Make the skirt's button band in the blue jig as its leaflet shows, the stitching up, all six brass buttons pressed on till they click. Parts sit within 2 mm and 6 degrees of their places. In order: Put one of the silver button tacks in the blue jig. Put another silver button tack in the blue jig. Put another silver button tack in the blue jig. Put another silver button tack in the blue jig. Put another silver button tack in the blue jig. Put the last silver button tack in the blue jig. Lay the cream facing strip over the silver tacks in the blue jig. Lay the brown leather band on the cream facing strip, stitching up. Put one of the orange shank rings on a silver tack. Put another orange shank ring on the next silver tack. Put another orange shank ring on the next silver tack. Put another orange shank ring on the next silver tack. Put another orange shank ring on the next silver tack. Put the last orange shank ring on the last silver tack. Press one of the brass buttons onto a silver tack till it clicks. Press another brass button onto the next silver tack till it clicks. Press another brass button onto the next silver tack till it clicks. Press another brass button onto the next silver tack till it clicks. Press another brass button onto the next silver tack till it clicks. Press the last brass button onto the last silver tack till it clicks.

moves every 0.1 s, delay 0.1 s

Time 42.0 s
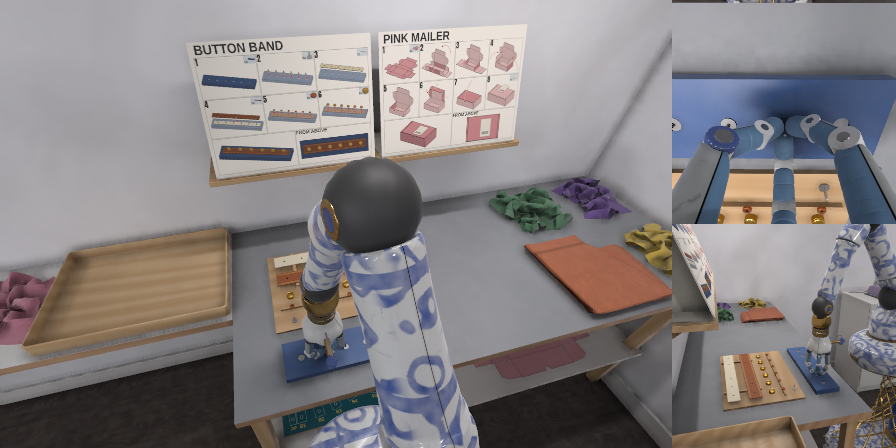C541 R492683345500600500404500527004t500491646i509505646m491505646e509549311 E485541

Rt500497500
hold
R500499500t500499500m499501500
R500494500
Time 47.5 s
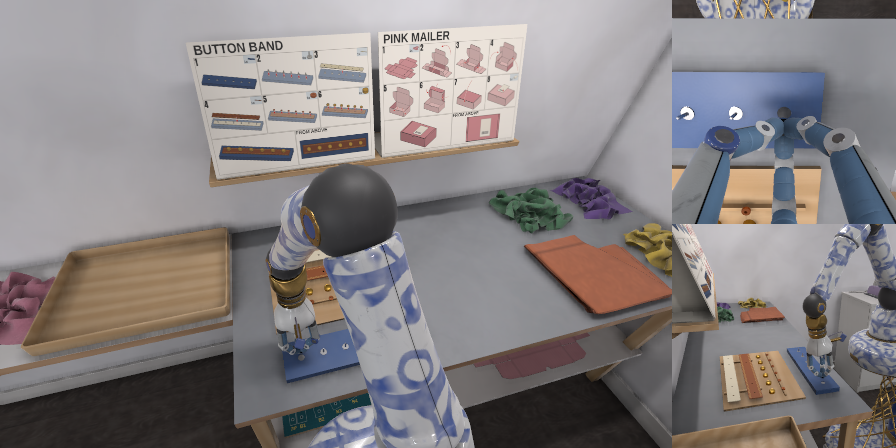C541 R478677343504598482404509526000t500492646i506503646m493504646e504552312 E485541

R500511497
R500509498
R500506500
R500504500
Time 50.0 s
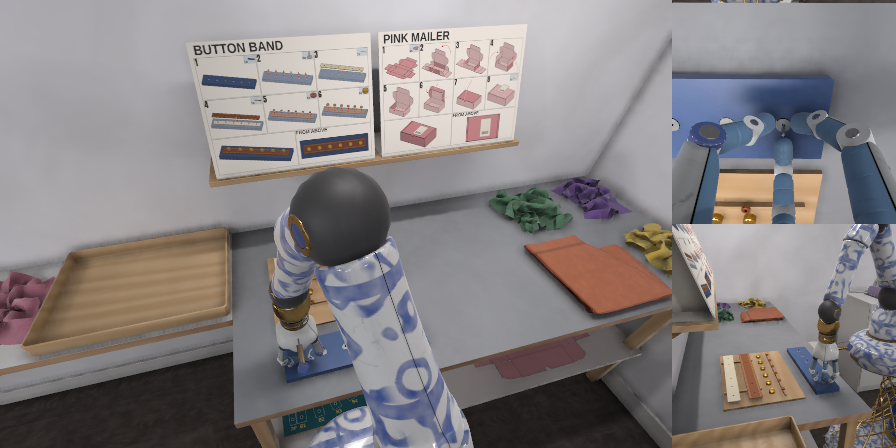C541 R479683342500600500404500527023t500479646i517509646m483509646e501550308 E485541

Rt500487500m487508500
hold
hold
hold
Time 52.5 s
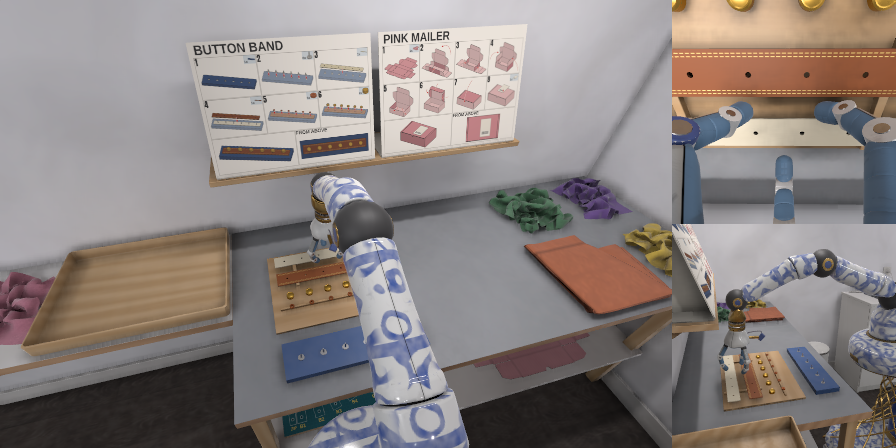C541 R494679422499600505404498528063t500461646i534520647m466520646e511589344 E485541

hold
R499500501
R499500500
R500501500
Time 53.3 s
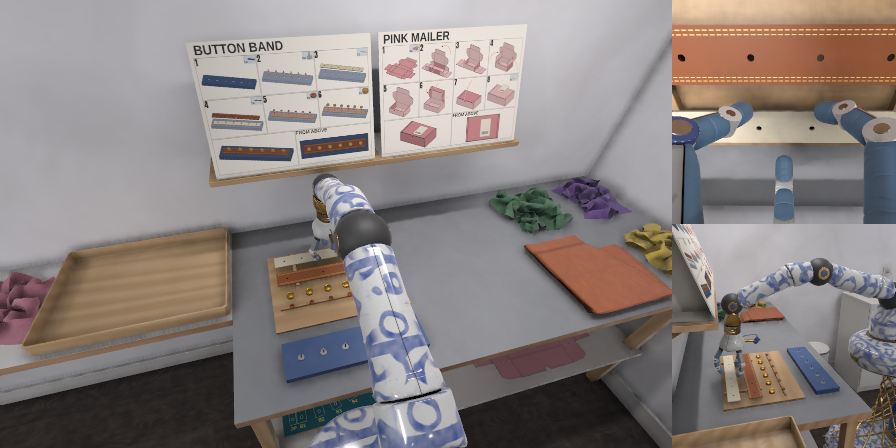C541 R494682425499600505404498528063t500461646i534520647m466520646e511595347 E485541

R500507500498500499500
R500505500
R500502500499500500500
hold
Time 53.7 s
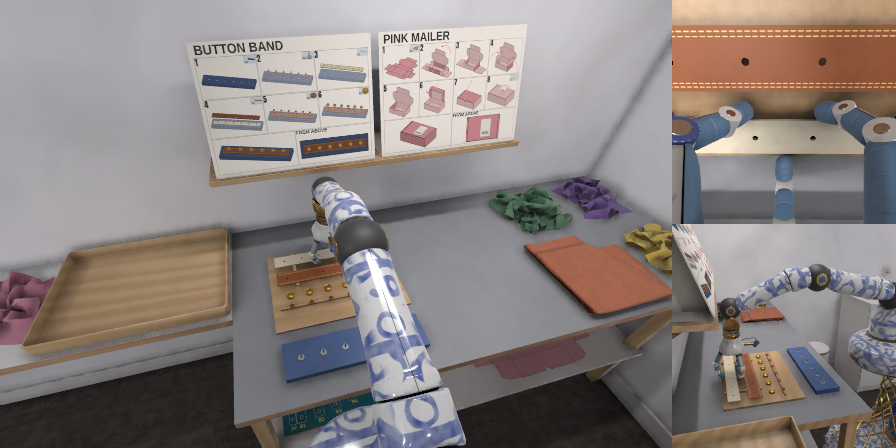C541 R494685425500600503404499528063t500461646i534520647m466520646e511599348 E485541

hold
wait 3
R499500500
hold
hold
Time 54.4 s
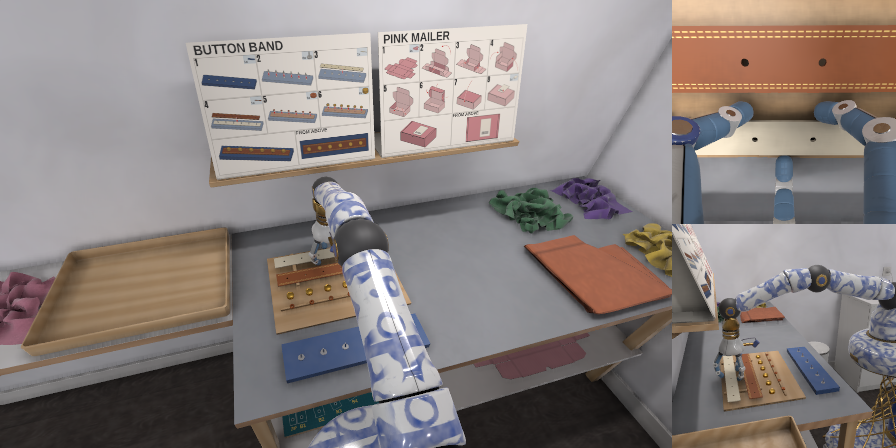C541 R494686425499600502404499528063t500461646i534519647m466520646e511600348 E485541

hold
Ri501500500m504497501
hold
Rm504497501
Rm505497500
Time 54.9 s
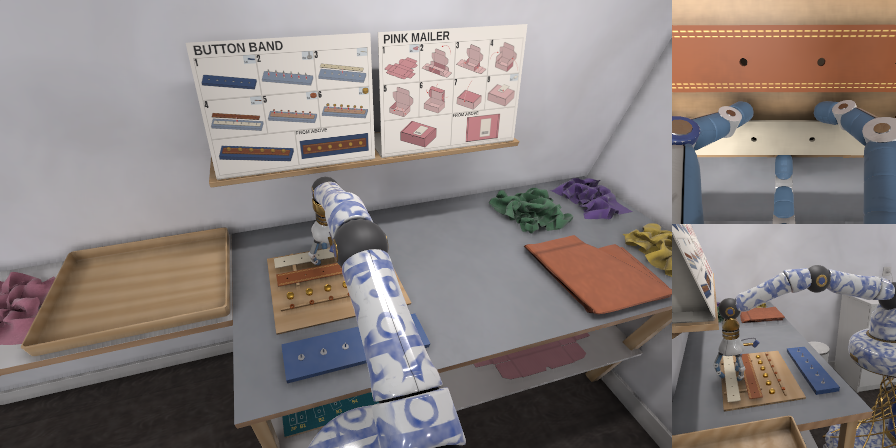C541 R494686425499600502404499528061t500461646i534519647m468518647e511600348 E485541

Rm506497500
Rm506497499
Rm507497499
hold
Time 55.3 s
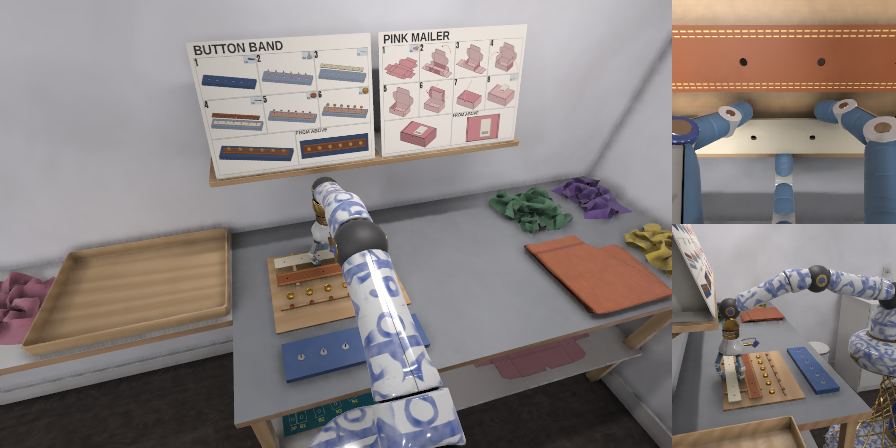C541 R494686425499600502404499528059t500460646i535519647m471517648e511600348 E485541

Ri499501500
Rm505497499
Rt500501500
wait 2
R500498500
R500496500
R500493500
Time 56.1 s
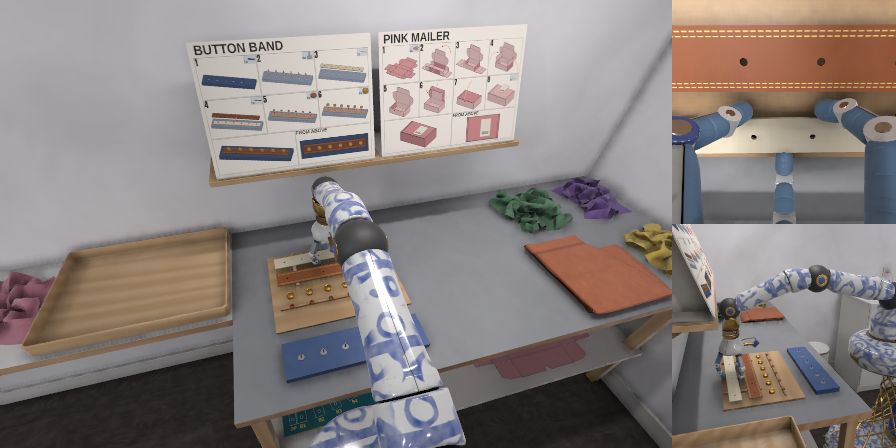C541 R494685425499600502404499528059t500460647i535519647m472516648e511600348 E485541

R501490497
R504485485
R508483471
R511487456
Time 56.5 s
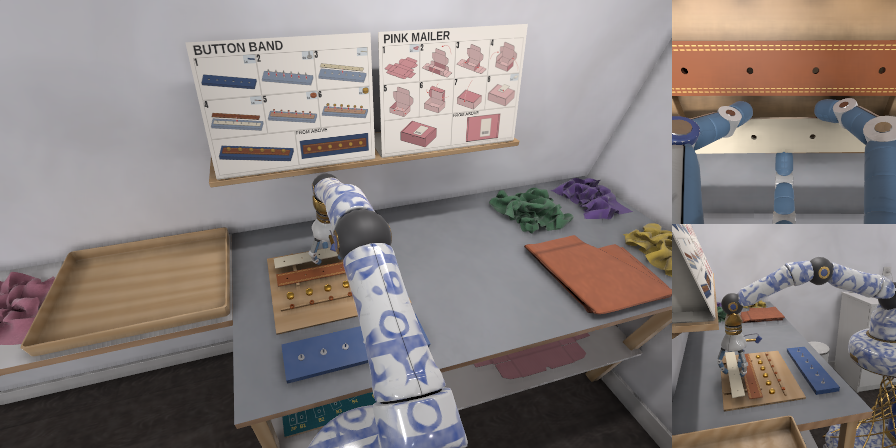C541 R495681421499600502404499528059t500460647i535519647m472516648e511593346 E485541

R513494447
R514498443
R515499443
R514499443e504465472
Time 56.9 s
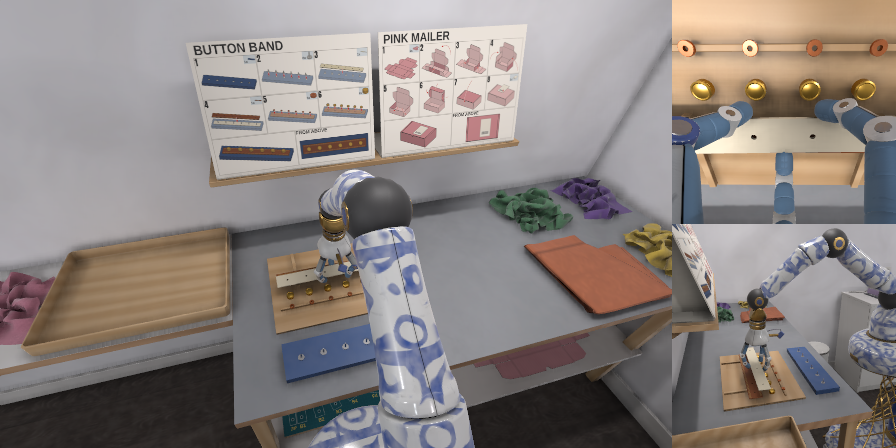C541 R499679403499600503404498528059t500460647i535519647m472516648e514570335 E485541

R514499444e503469472
R514499443
R514499443
R513499445
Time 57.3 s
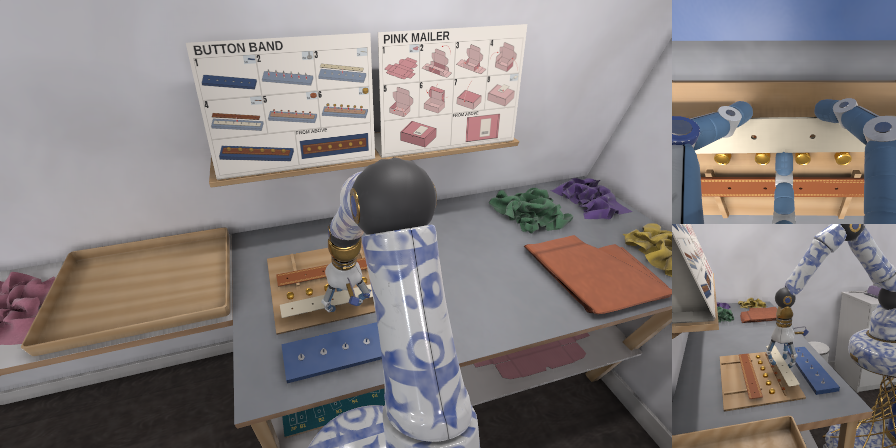C541 R505679376499600503404499527059t500460647i535519647m472516648e516556323 E485541

R512499449
R510499460
R507500472
R504500485
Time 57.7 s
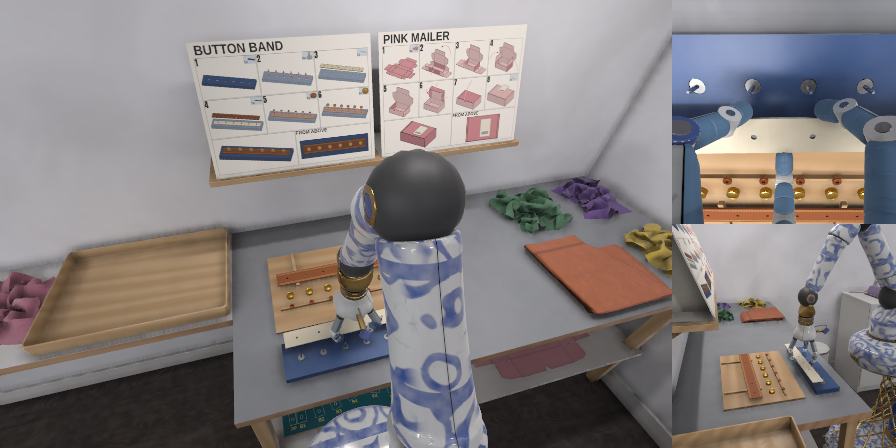C541 R510678357500600503404499527059t500460647i535519647m472516648e519548313 E485541

hold
hold
hold
R502500495500501500500
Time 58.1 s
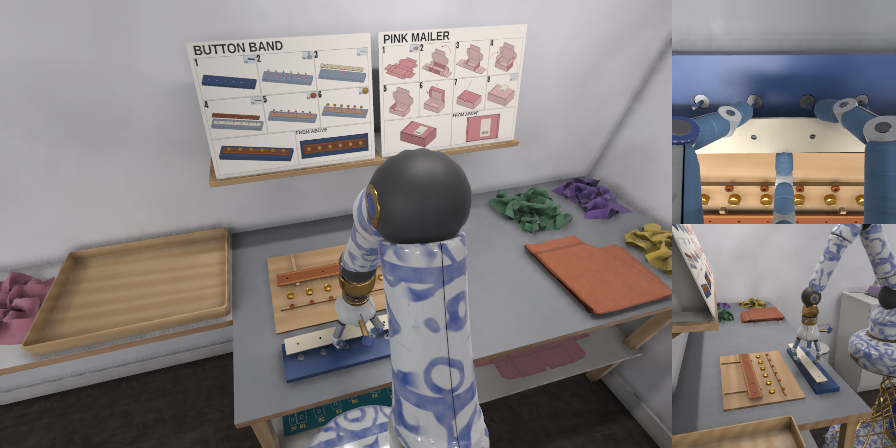C541 R511678354500600502404499527059t500460647i535519647m472516648e520547311 E485541

R504500489500502500500
R505502487
R504503489
R502504494
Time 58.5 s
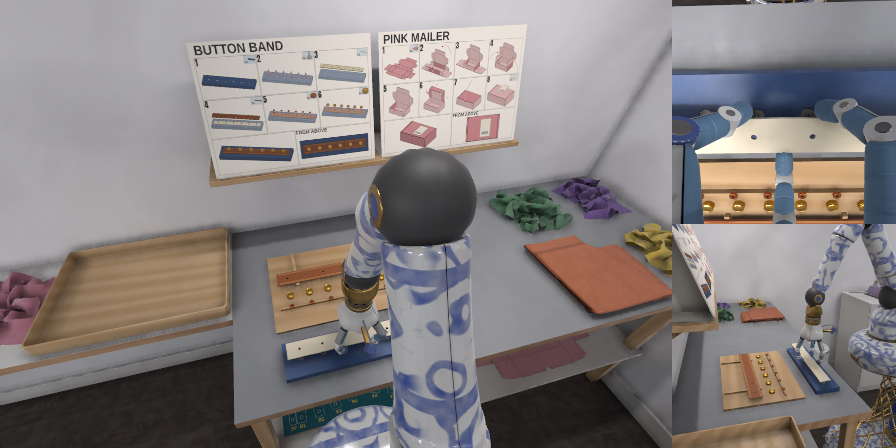C541 R512679350500600502404499529059t500460647i535519647m472516648e520546309 E485541

R501504497
R500504499
R500503500
R500503500
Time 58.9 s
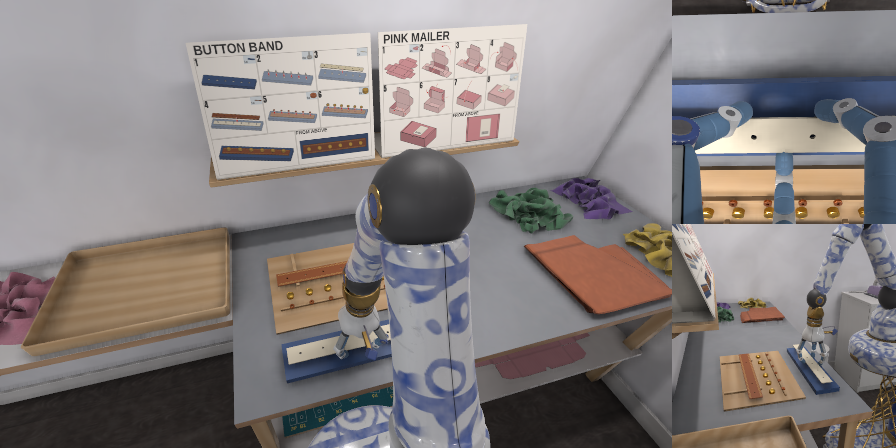C541 R512681349500600502404499529059t500460647i535519647m472516648e520546310 E485541

R500504500
R500504500
R500504500
R500503500
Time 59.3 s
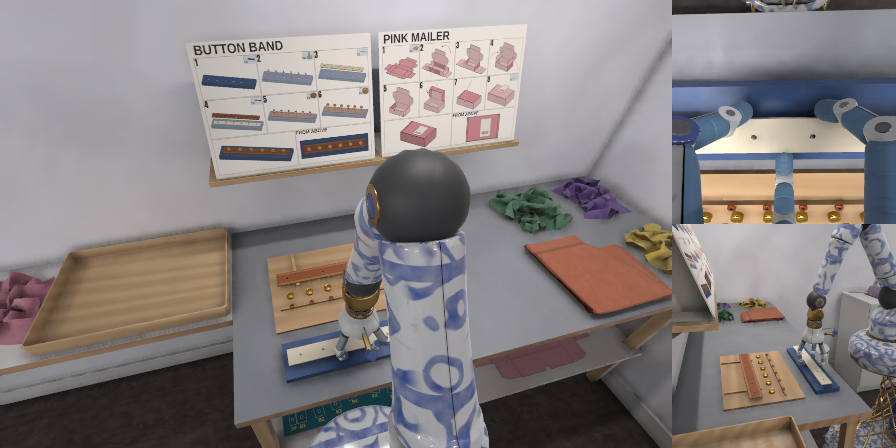C541 R512683349500600502404499529059t500460647i535519647m472516648e520547312 E485541

R500502500
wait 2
Ri499501500m504498499
Rm501499500
Rt500499500i501500500m499500500
Rt500498500i501501500m499501500
Rt500497500i502501500m498501500
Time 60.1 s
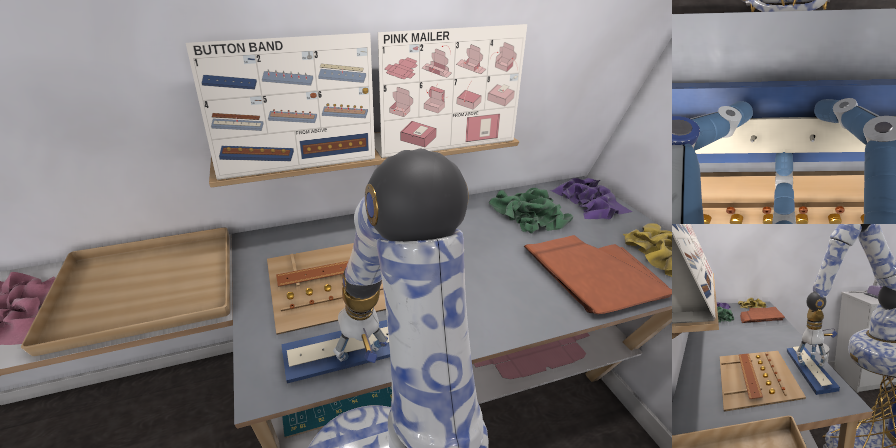C541 R512683349500600502404499529060t500460647i536519647m471517648e520548312 E485541

Rt500497500i503502500m498501500
Rt500496500i505503500m496502500
Rt500498500
Rt500501500i502502500
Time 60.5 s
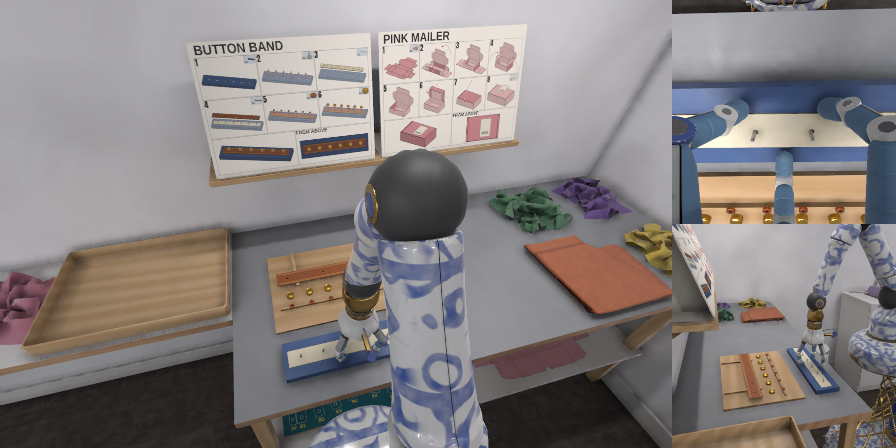C541 R512683349500600502404499529067t500456646i539520647m469518648e520548312 E485541

Ri501501500
hold
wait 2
R500495500
R500489502
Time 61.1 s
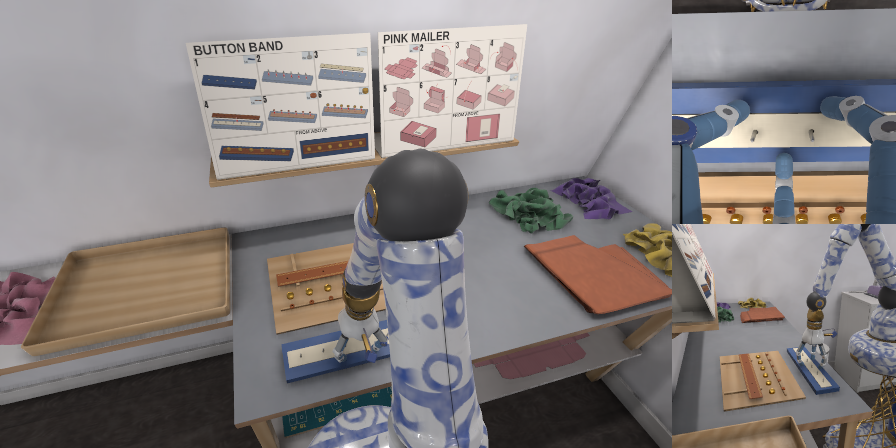C541 R512683349500600502404499529068t500457647i540522647m467519648e520548312 E485541

R497486513i499500500m497502499
R494488526i497500500m495503499
R490493538m496502499
R489498545
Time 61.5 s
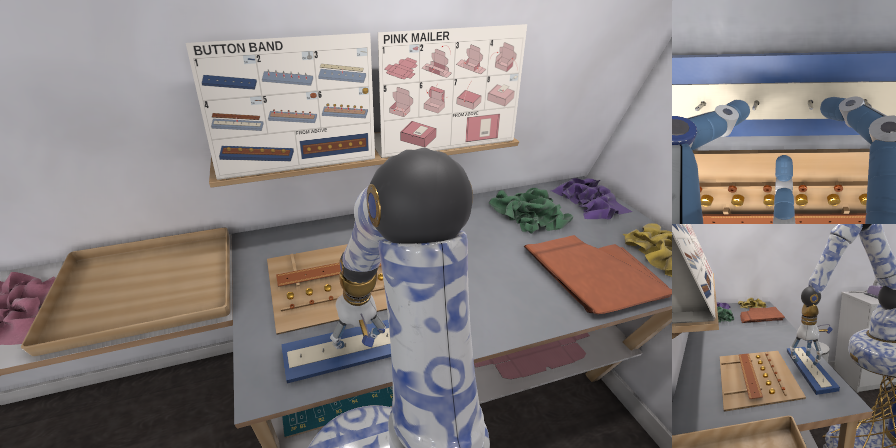C541 R511678354500600502404499529070t500457647i540522647m465520647e520547311 E485541

R488500548
R488500549
R488500549
R489501549
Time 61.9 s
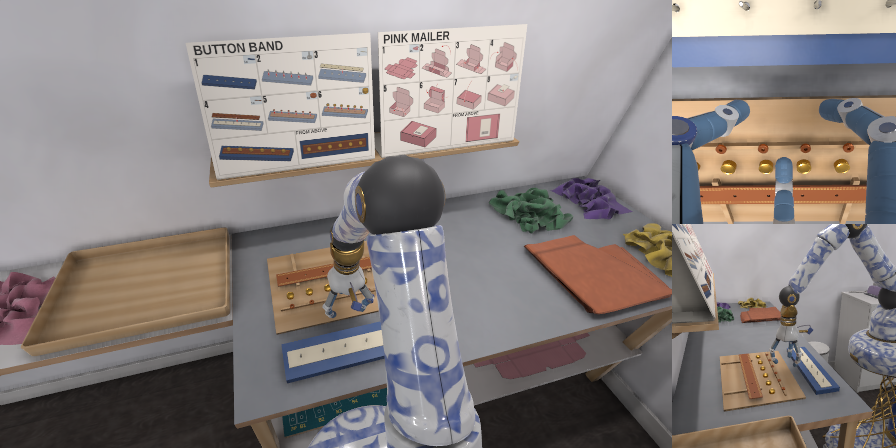C541 R506678376500600501404500529070t500457647i538522647m463522647e518554321 E485541

R488501549501499500500
R488501548e491527523
R489501545e491528522
R490503541
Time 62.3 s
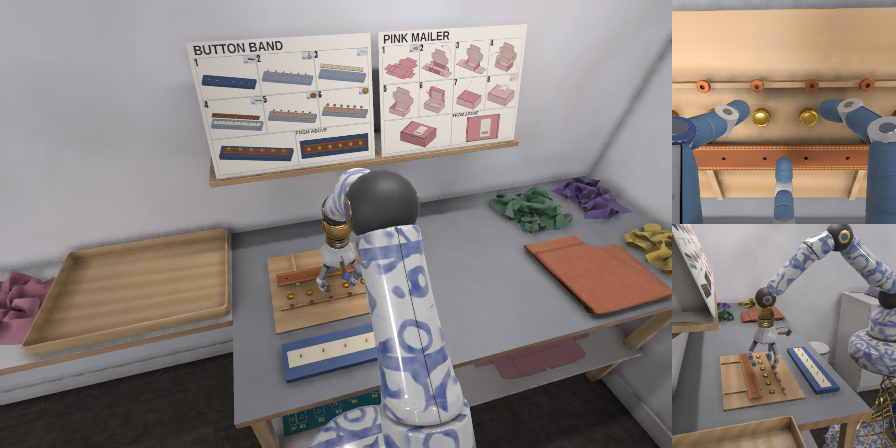C541 R501678397500600501404500528070t500457647i538522647m463522647e515565331 E485541

R492506531
R494508520
R497505509
hold
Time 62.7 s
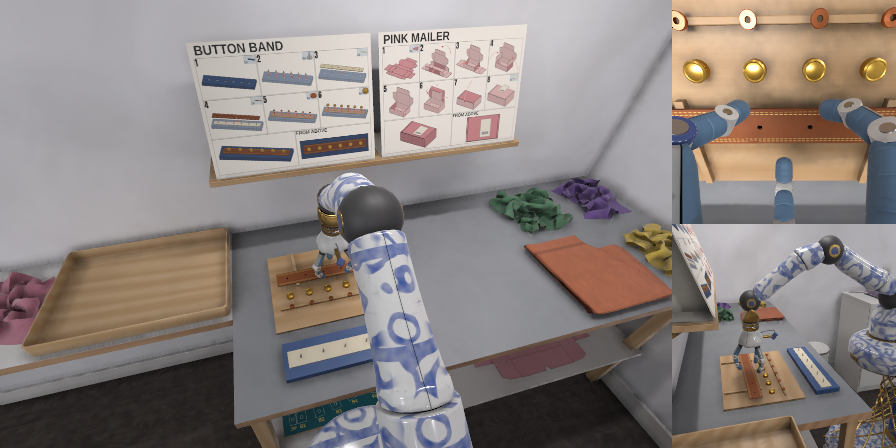C541 R498680408500600501404500528070t500458647i538522647m463522647e513576339 E485541

hold
hold
R500505500
R500510499500499500500
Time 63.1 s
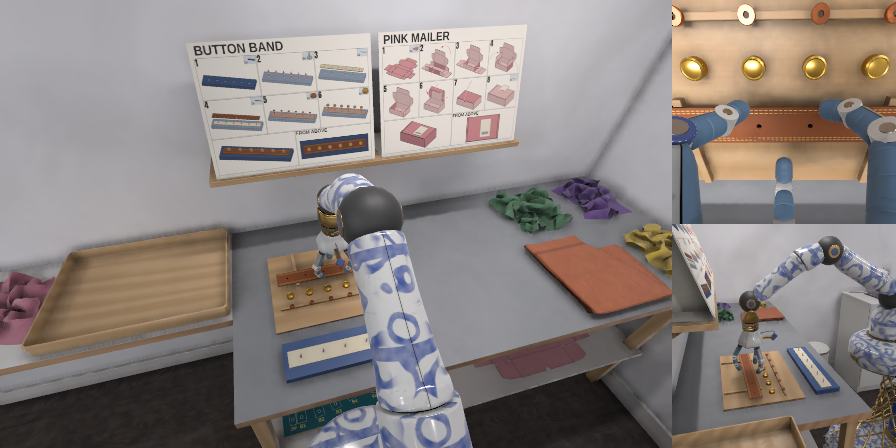C541 R498681409500600502404499528070t500458647i538522647m463522647e513576339 E485541

R500512499
R500510499
R500507500
R500504500
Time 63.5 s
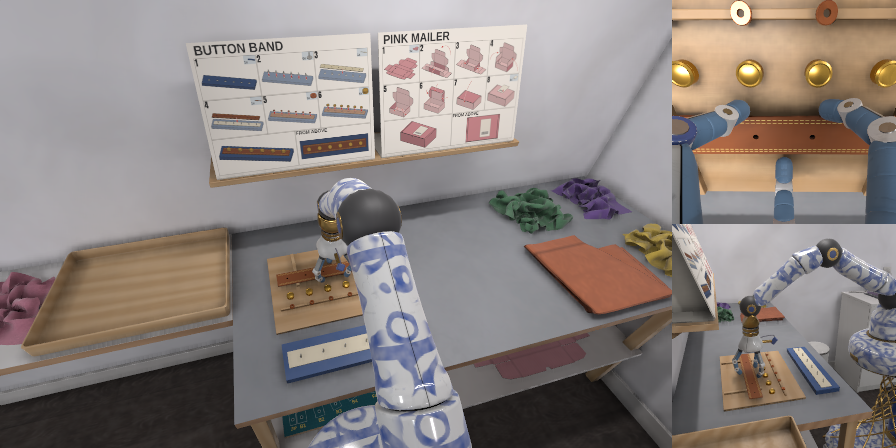C541 R498685408500600502404499528070t500458647i538522647m463522647e512579340 E485541

R500502500
hold
hold
Rm506496500
hold
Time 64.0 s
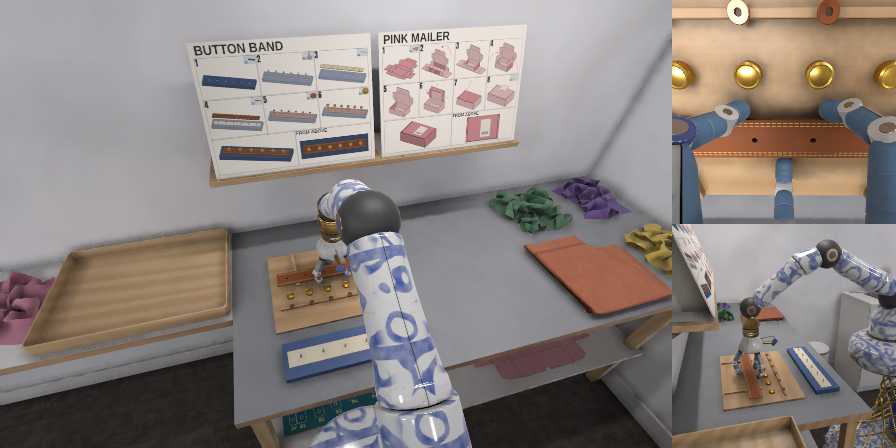C541 R498686408500600502404499528070t500458647i537522647m463522647e512579340 E485541

Rm506497500
Rm506497500
Rm506497500
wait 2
Ri499501500
hold
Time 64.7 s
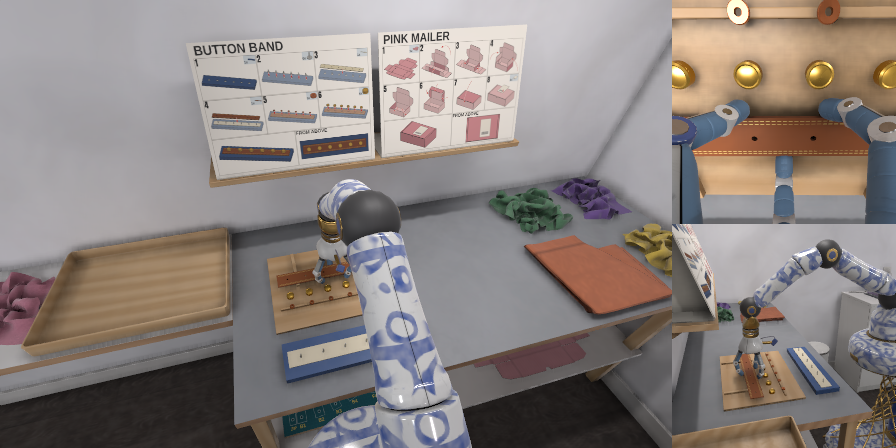C541 R498686408500600502404499528066t500457647i538521647m469518648e512579340 E485541

hold
R500498500
R500496500
R500493499
R501490497
R503486487
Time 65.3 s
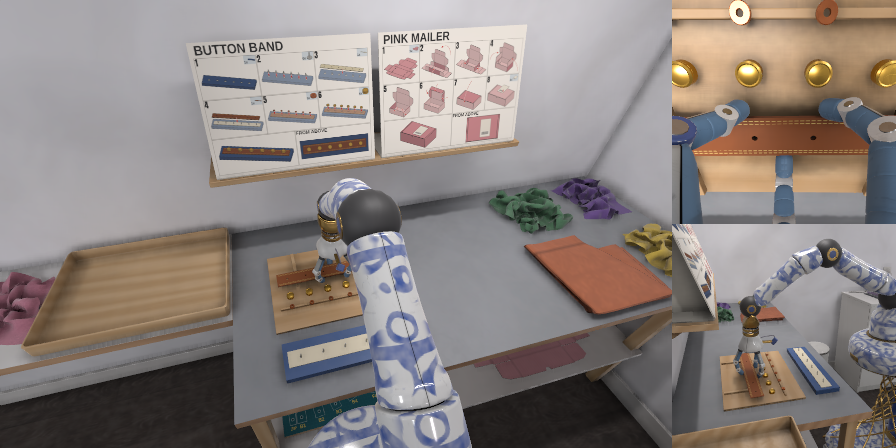C541 R498685408500600502404499528066t500457647i538521647m469518648e512578340 E485541

R507483474
R510487460
R512494452
R513498448
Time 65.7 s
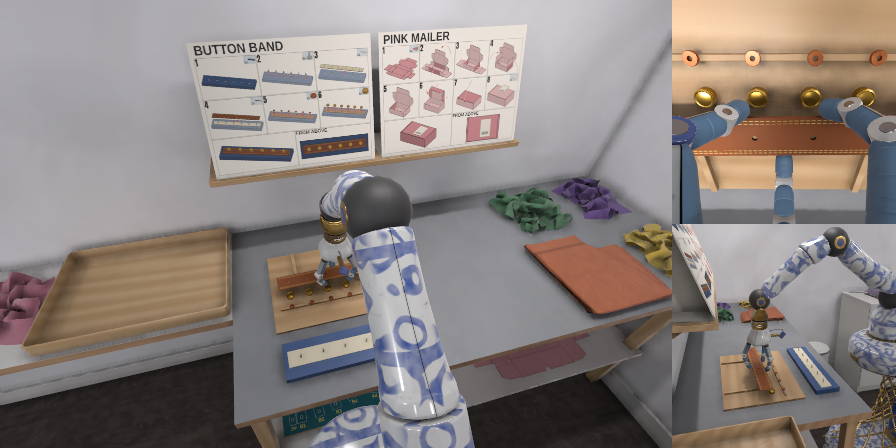C541 R500679398500600503404499528066t500457647i538521647m469518648e514568333 E485541

R514499448
R514499447
R513499448
R513499450
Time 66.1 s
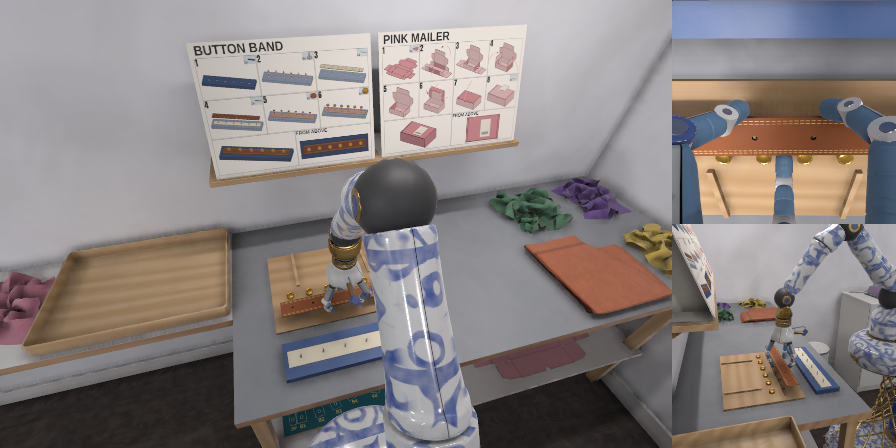C541 R506679377500600503404499528066t500457647i538521647m469518648e517555322 E485541

R512500454
R509500463
R506499474
R503499487
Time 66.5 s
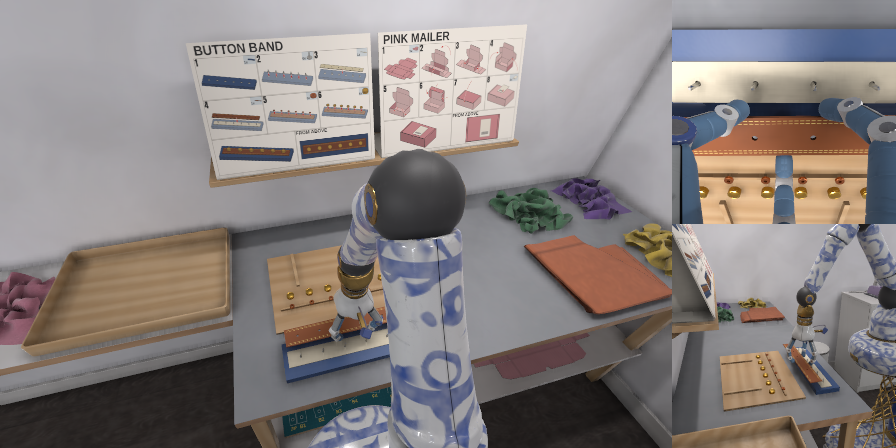C541 R510679358500600503404499527066t500457647i538521647m469518648e520548313 E485541

R501500496
hold
hold
R502500494500501500500
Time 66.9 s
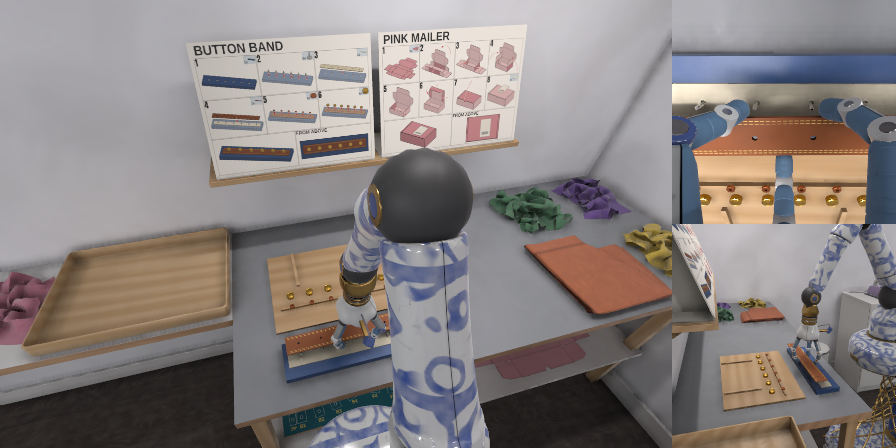C541 R511679354500600502404499527066t500457647i538521647m469518648e520547311 E485541

R504500488
R504501486500501500500
R503503489
R501504494
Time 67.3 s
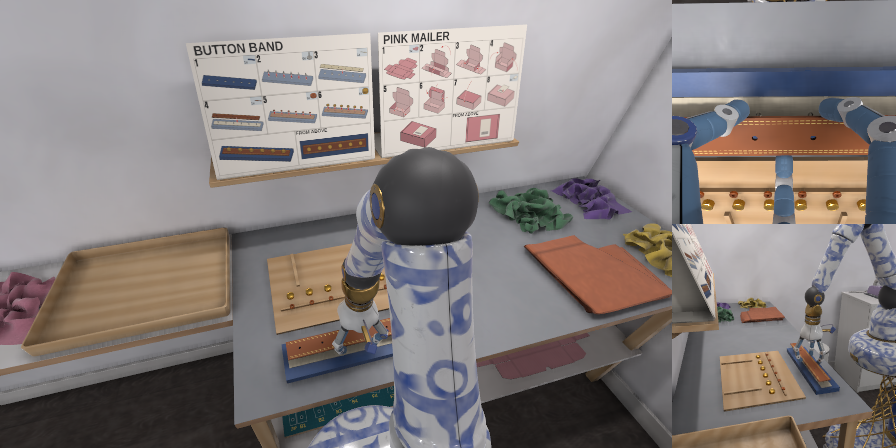C541 R512679350500600502404499529066t500457647i538521647m469518648e520546309 E485541

R501504497
R500504499
R500503500
R500503500
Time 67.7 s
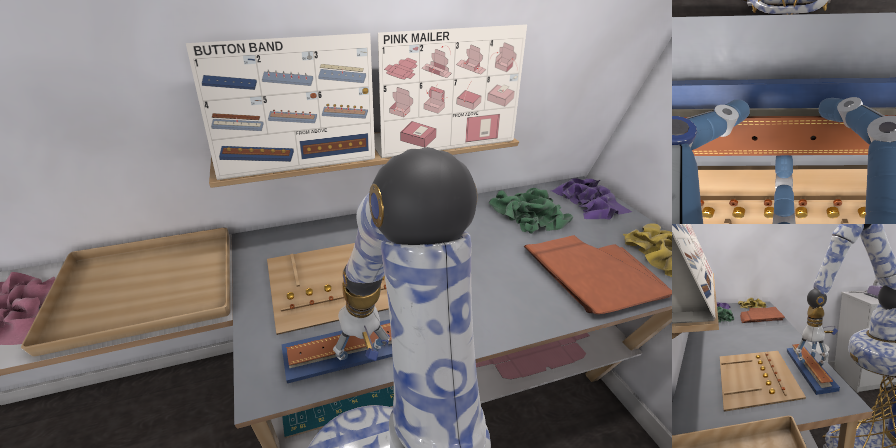C541 R513681349500600502404499529066t500457647i538521647m469518648e520546310 E485541

R500503500
R500504500
R500505500
R500504500
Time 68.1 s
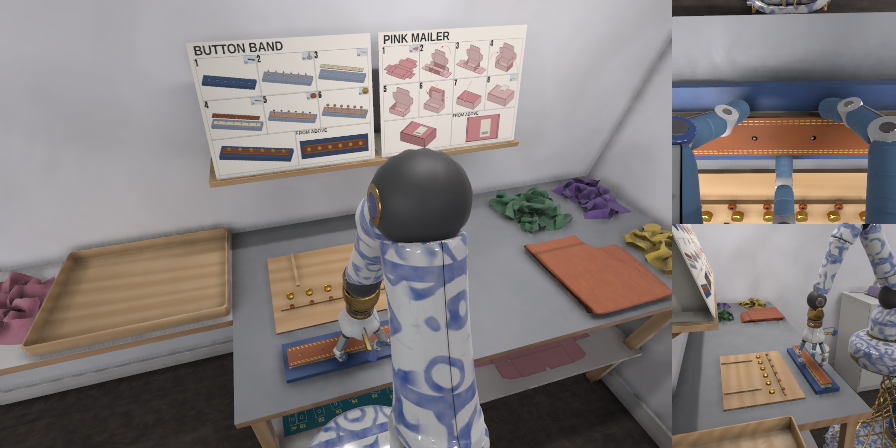C541 R513682349500600502404499529066t500457647i538521647m469518648e520547311 E485541

hold
R500500500
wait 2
Rt500499501i500502501m502499500
Rt500489503i509506503m492505503
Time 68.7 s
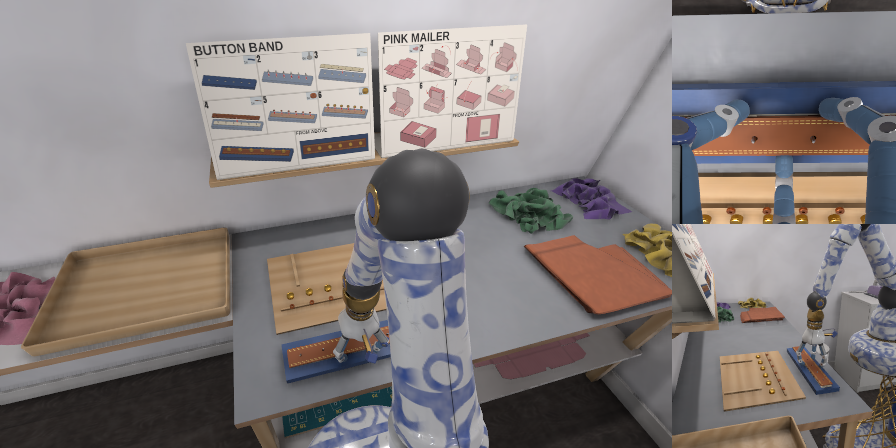C541 R513684349500600502404499529066t500457647i538521647m469518648e520548313 E485541

Rt500478503i520513503m476514503
Rt500469501i526516501m466520500
Rt500474498i528516498m468518497
Rt500484497i519511496m479512495
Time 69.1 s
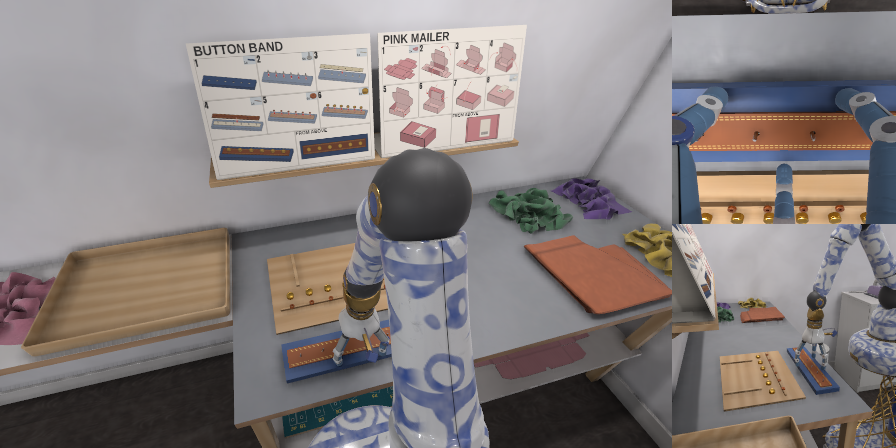C541 R513683349500600502404499529117t500431650i557533650m444533651e520547312 E485541

Rt500489497i511507496
Ri506504497
Rt500496499i502501499
R500498500t500510501i495497501m503498500
